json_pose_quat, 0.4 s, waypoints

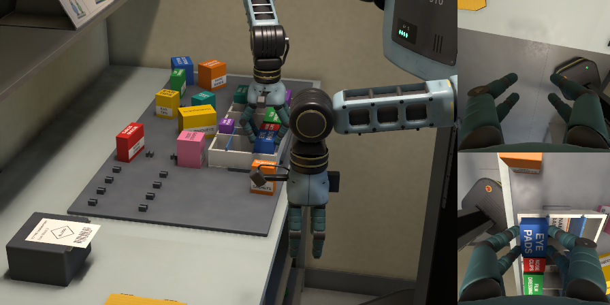R 362 -201 88, -1 0 -100, 78 -62 -1, 38, tips 19 -27 131, 19 28 131, -19 27 131, -19 -27 131. L 559 259 135, 0 0 -100, -51 -86 0, 49, tips 19 32 131, 19 -32 131, -19 -32 131, -19 32 131. Base. Camera 1155 1121 810, -42 -79 -45, -89 47 0
{"right": {"position": [0.362, -0.201, 0.088], "rotation": [0.005, -0.901, -0.434, 0.005], "gripper": 0.038, "thumb": [0.019, -0.027, 0.131], "index": [0.019, 0.028, 0.131], "middle": [-0.019, 0.027, 0.131], "ring": [-0.019, -0.027, 0.131]}, "left": {"position": [0.559, 0.259, 0.135], "rotation": [0.001, -0.964, 0.266, 0.001], "gripper": 0.049, "thumb": [0.019, 0.032, 0.131], "index": [0.019, -0.032, 0.131], "middle": [-0.019, -0.032, 0.131], "ring": [-0.019, 0.032, 0.131]}, "base": [0.000, 0.000, 0.000]}

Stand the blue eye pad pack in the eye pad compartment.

{"right": {"position": [0.362, -0.201, 0.081], "rotation": [0.005, -0.901, -0.434, 0.004], "gripper": 0.023, "thumb": [0.019, -0.023, 0.130], "index": [0.019, 0.021, 0.129], "middle": [-0.019, 0.020, 0.130], "ring": [-0.019, -0.021, 0.129]}, "left": {"index": [0.019, -0.033, 0.131]}}
